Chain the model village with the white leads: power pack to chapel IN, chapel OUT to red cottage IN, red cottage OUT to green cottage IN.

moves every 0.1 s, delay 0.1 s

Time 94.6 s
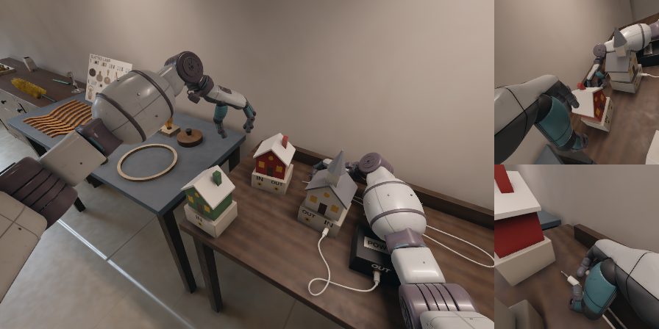C539 R571671426447584492485499599008t524538633i526578635m508555593e596631293 L489601423508599506407510466062t521484653i530401654m506401654e401576323

hold
Rm500500503
Rt500501500m500500499
Rt500504500i500496500m500500496
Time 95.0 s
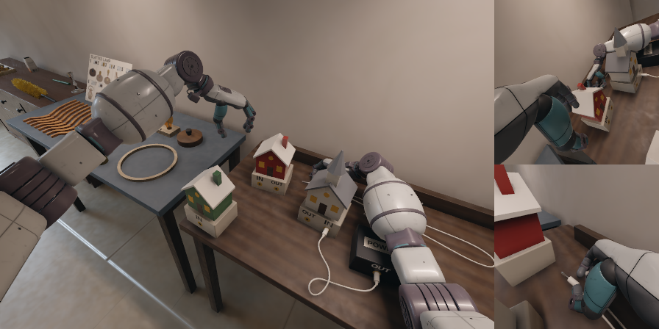C539 R571670426447584492485499599008t524538633i526578635m508554598e596631294 L489601423508599506407510466062t521484653i530401654m506401654e401576323

Rt500505500
R500501500i500496500m500500497
Rt500503500i500496500
Rt500502500i500496500
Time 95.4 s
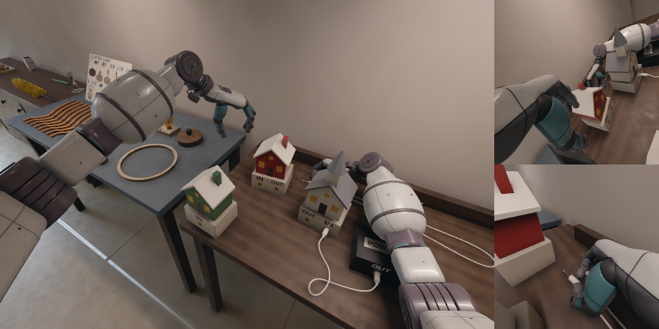C539 R571671426447584492485500599002t524542633i527575635m508554593e596630293 L489601423508599506407510466062t521484653i530401654m506401654e401576323

Rt500498500i500501500
R500501500t500500499i500499499m500500499
Rt501503499i501497499m500499496
hold
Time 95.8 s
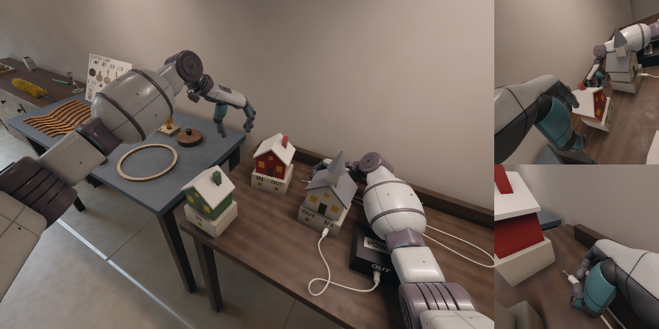C539 R571671426446584492485500599001t524542633i527573635m508554593e596630293 L489601423508599506407510466062t521484653i530401654m506401654e401576323

R499501500t500502500i500498500m500500496
Ri500499500m500500496
hold
Rt500501499m500501497
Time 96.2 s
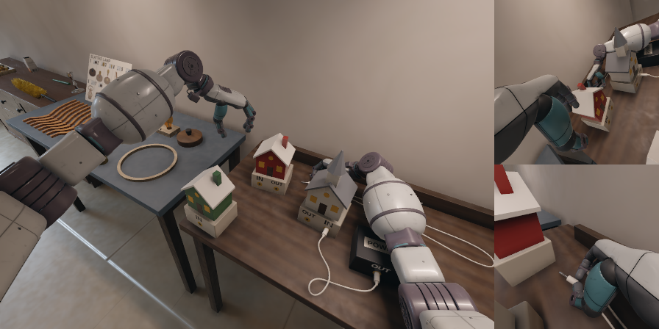C539 R571671426446584492485500599000t524543633i527571635m508554588e595630294 L489601423508599506407510466062t521484653i530401654m506401654e401576323

R500502500t500502499i500498500
Rt500503499m500501498
hold
Ri500498499m500500498
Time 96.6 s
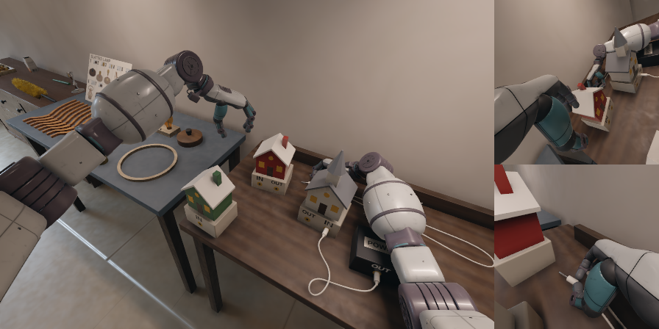C539 R571671426446584492485500599000t524543633i527571635m508555585e596630294 L489601423508599506407510466062t521484653i530401654m506401654e401576323

Rm500500497
hold
hold
R500499499
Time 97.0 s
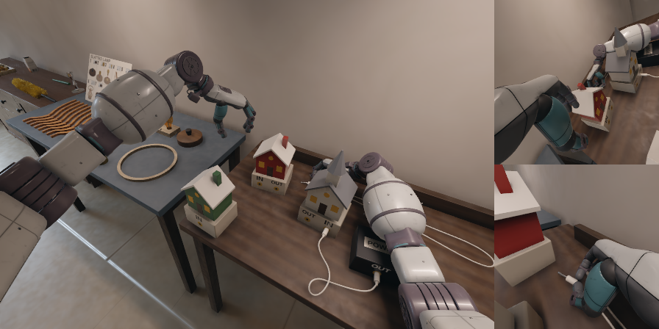C539 R571671426446584492485500599000t524544633i527570634m508555582e596630294 L489601423508599506407510466062t521484653i530401654m506401654e401576323

R500495499
R504494497t500503499i500497500
R510495495
R515498492t500502499
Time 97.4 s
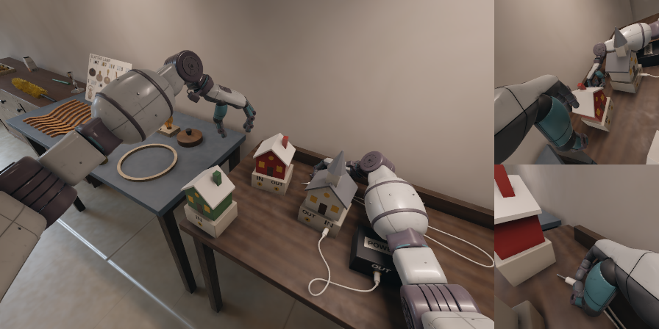C539 R572669425446584492485500599000t524546632i527569634m508555581e596631293 L489601423508599506407510466062t521484653i530401654m506401654e401576323

R518498490t500502499i500498499
R518499489500501500500t500500501i500499501m500499512
R511501493t500503501i500497501
Ri500498501
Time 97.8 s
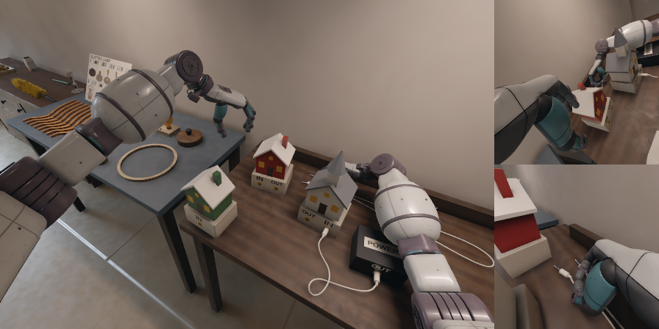C539 R579669421446584493486500599000t524547632i528567635m508554587e600631289 L489601423508599506407510466062t521484653i530401654m506401654e401576323

Rt500504501m500501503
Rt500501500i500498499m500501500
R500500500t500501499i500497499m500500497e510496498
Rm500499496e522490496
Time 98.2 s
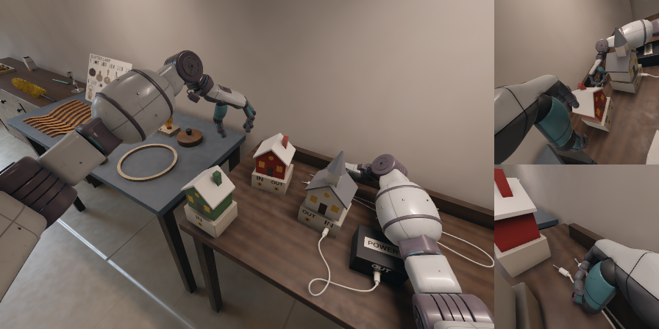C539 R579669421446584492486500599000t524549634i528566636m508554593e601631288 L489601423508599506407510466062t521484653i530401654m506401654e401576323

Ri501497499m500500496e527487496
Rm500500496e526485497
Re525484498
Rm500500498e524483499
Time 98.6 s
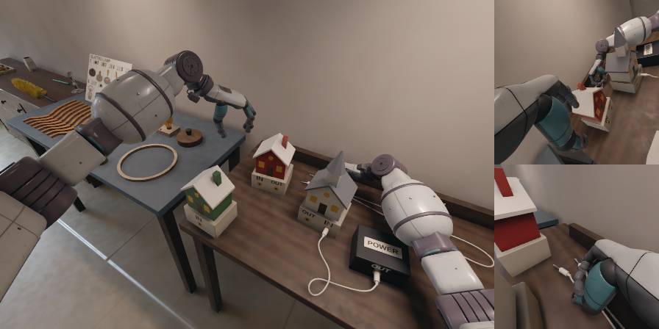C539 R579669421447584492485500599000t524549633i528565636m509554587e611626287 L489601423508599506407510466062t521484653i530401654m506401654e401576323

R501500500e522484499
Rm500500499e513491499
hold
hold
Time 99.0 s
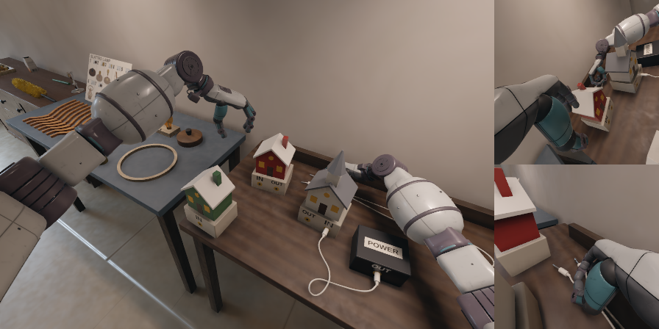C539 R579669421447584492486500599000t524549633i528565636m509554586e619620287 L489601423508599506407510466062t521484653i530401654m506401654e401576323

hold
hold
R499496500
R499492501500499500500t500499500i499502499m500500501
R496492502501496499500t500491502i498511500m500500504
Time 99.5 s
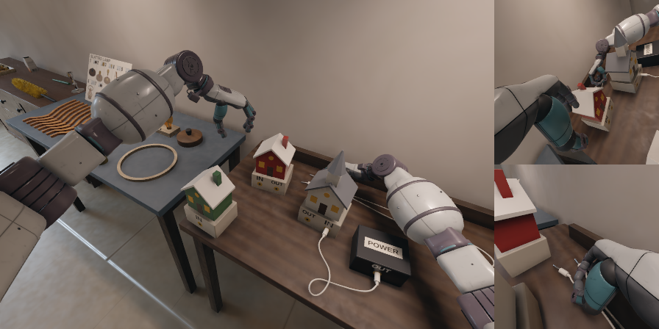C539 R579668421446584492486500599000t524549633i528565636m509554586e619620287 L489601423508599506407510466062t521484653i530401654m506401654e401576323

R491495503501493498500t500486502i497517500m500500507
R488499504501492497500t500486502i498515500
R487500506501491496500m500500503
R488500506501490497500t500497498
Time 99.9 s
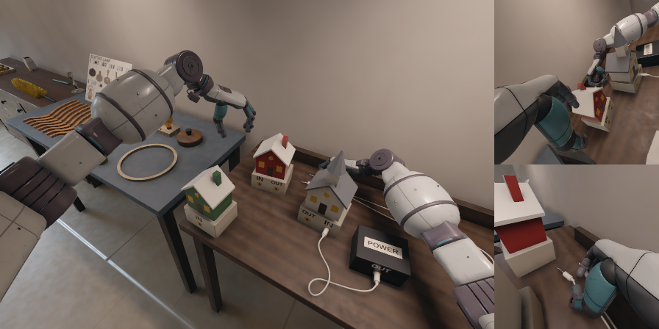C539 R576666422449586489477499597010t524537635i526580636m509554592e618618291 L489600423508599506407510466062t521484653i530401654m506401654e401576323

R488499505501490497500i500501500m500500501
R488500504500491497500
R490499504500493497500
R492500503501494498500
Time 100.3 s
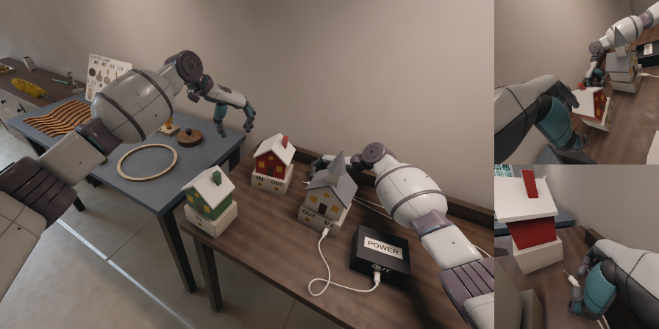C539 R571666424455588483464499593014t524534633i526583635m509554593e613616298 L489601423508599506407510466062t521484653i530401654m506401654e401576323

R493500503501495499500
R496500501500497499500
R499499501
hold
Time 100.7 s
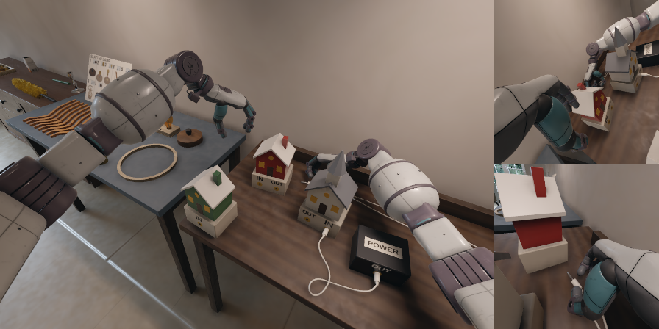C539 R569666425459589481457500590014t524534633i526583635m509554593e611614301 L489601423508599506407510466062t521484653i530401654m506401654e401576323

hold
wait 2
R500501500
R499503501
R498505501500499500500
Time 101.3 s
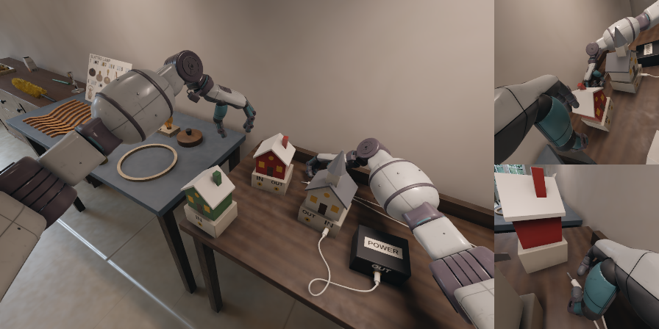C539 R569666425459589481457500590014t524534633i526583635m509554593e611614301 L489601423508599506407510466062t521484653i530401654m506401654e401576323

R497506501
R498506501499499500500
R498506500
R499505500
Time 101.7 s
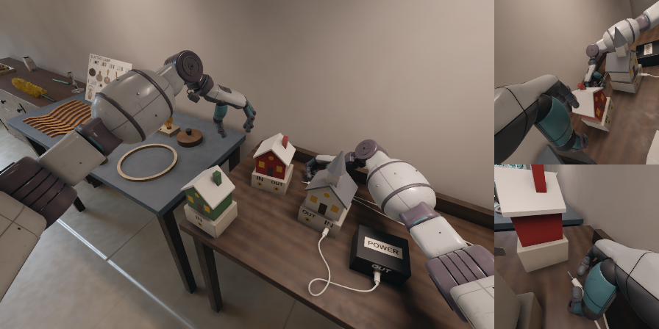C539 R568668425459589480456500590014t524534633i526583635m509554593e609614303 L489601423508599506407510466062t521484653i530401654m506401654e401576323

R500507500
R500506500
R500506500
R500506500
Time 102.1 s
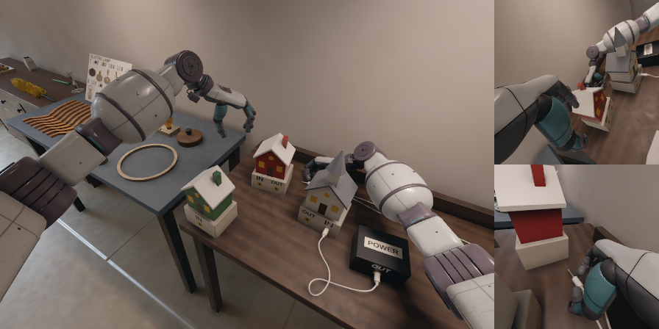C539 R568670425459589479456500590014t524534633i526583635m509554593e608615303 L489601423508599506407510466062t521484653i530401654m506401654e401576323

R500506500
R500505500
R500500500
Rt500499501
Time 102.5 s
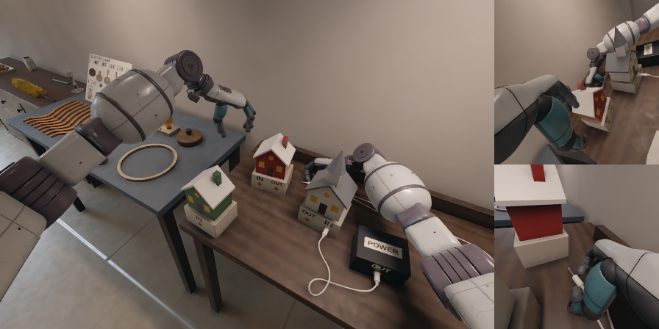C539 R568672426459589479456500590014t524534633i526583635m509554593e607615304 L489600423508599506407510466062t521484653i530401654m506401654e401576323

hold
hold
hold
hold
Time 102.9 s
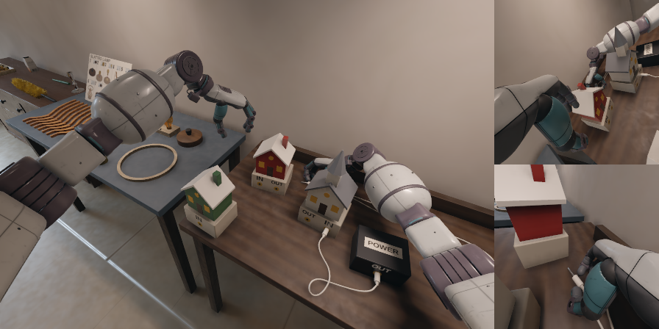C539 R568672426459589479456500590015t524533633i526583635m509554593e607615303 L489601423508599506407510466062t521484653i530401654m506401654e401576323

hold
Rt499503500i500497500
Rt500505500i501495500
hold
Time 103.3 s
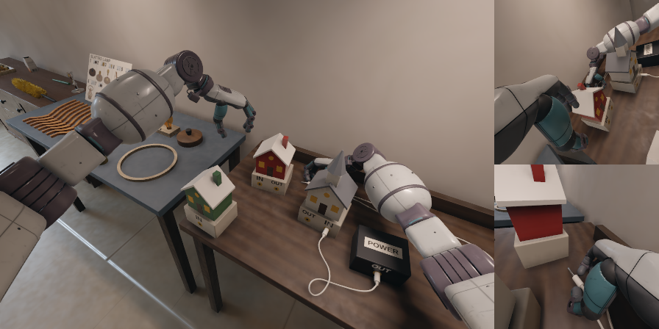C539 R568672426459589479456500590015t524533633i526583635m509554593e607615303 L489601423508599506407510466062t521484653i530401654m506401654e401576323

Rt500503500i501495500
Ri500495500
Rt500497500i500499500
R500501500t500499499i500499499m500500498
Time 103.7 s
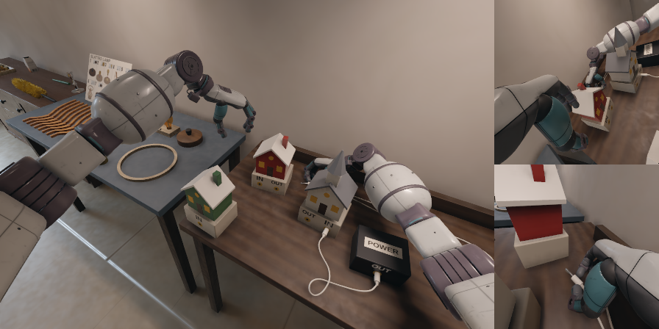C539 R568672426459589479456500590007t524538633i527577636m509554593e607615303 L489601423508599506407510466062t521484653i530401654m506401654e401576323

Rt500502499i501497499m500499496
hold
R500501500i500497499m500500496
Rt500503500i500498500m500500496
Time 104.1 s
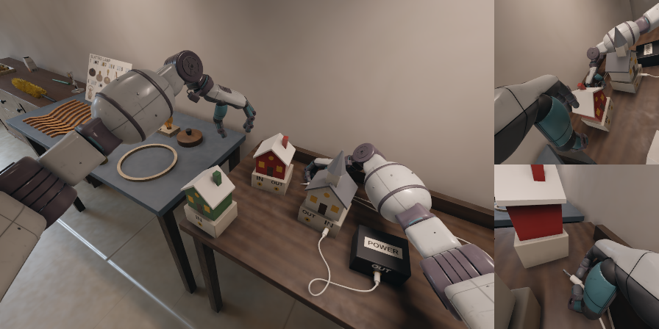C539 R568672425459589479456500590005t525538632i527574635m509553590e607615303 L489601423508599506407510466062t521484653i530401654m506401654e401576323

R499501500t500502500m500500496
Rm500500496
Rt499502499i500498499m500501497
Rt499503500i500497499
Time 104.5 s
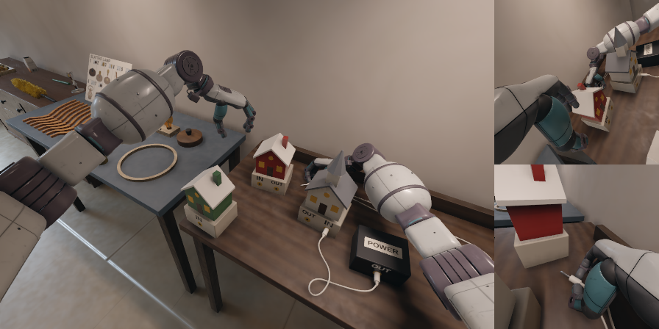C539 R567672426459589479456500590003t525540632i527573635m509553585e607615303 L489600423508599506407510466062t521484653i530401654m506401654e401576323

Rt500503500m500501498
R500502500m500501498
R500502500i500497499
Rt500503499
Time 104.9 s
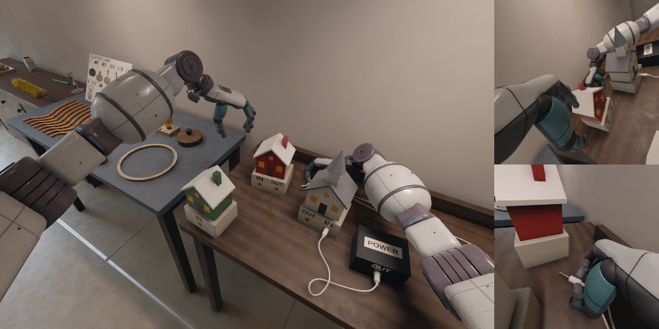C539 R567672426459589479456500590002t524541632i527572635m509555582e607615303 L489600423508599506407510466062t521484653i530401654m506401654e401576323

R500500500t500506498i501494497
R500496500t501512495i502488494m500500501
R500490500t502516493i503484492m500500499
R500482500501500500500t502512495i502489494m500500498
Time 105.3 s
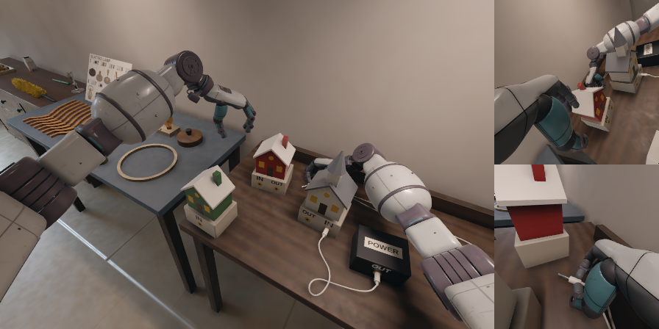C539 R567672425459589479456501590000t524542632i527570634m509555582e607615303 L489601423508599506407510466062t521484653i530401654m506401654e401576323

R501475500502501499500t502508497i501492496m500500497
R504469501504504496500t502508497m500501497
R507463503507507494500
R509458504509509491500t503510496i502491495
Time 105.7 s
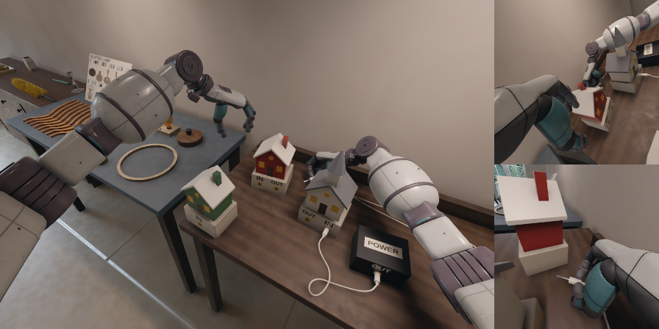C539 R568662426461591483458499591000t523543632i527570635m509555579e612614301 L489600423508599506407510466062t521484653i530401654m506401654e401576323

R510457503511510490500t503512495i502489494
R509456502511510489500t503514494i502487492
R506456501510511488500t503516493i503485491
R502455500509512488500t504517492i504484490
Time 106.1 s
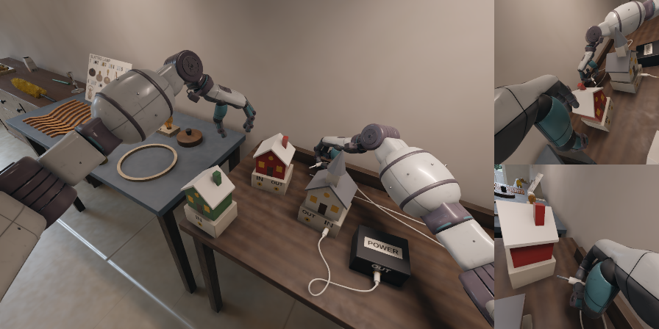C539 R572646428472596500469491595000t523543632i527570635m509556578e622611294 L489600423509599506407510466062t521484653i530401654m506401654e401576323

R499457497508512488500t504518491i504483489
R495458495506513488500
R491461492505514488500
R486469489504515489500
